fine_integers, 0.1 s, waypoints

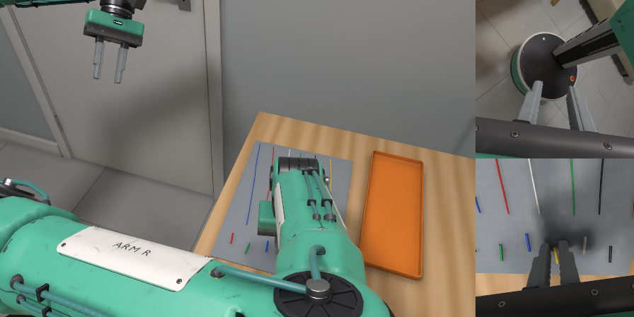R 345 -574 824, 0 0 -100, 23 -97 1, 11. L 499 -134 1026, -69 -7 -72, -54 72 44, 32. Camera -70 -609 1506, 65 21 -73, 32 -95 1
34450,-57364,82355,31146,3707,29,1144,49851,-13384,102598,9283,-22027,-2800,3178

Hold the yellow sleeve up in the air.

34281,-57417,81555,31183,3725,60,1144,49934,-13288,102500,9287,-22024,-2799,3178
